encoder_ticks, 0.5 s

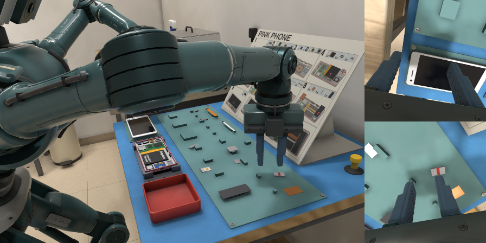R joints 114 43 -122 80 -70 79 -32, 538 -296 45, 0 0 -100, 88 -47 0, 29. L joints 134 40 -127 122 -65 70 66, 371 163 74, 1 0 -100, -1 -100 0, 66. Torso joints 263. Base. Camera 222 -735 376, 26 88 -40, 95 -31 -9
3346,2534,660,2953,1255,2949,1684,29,3567,2502,606,3431,1313,2844,2798,66,263,0,0,2048

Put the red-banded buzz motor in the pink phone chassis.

3329,2507,642,2886,1270,2932,1672,29,3566,2501,605,3430,1312,2843,2798,66,264,0,0,2048
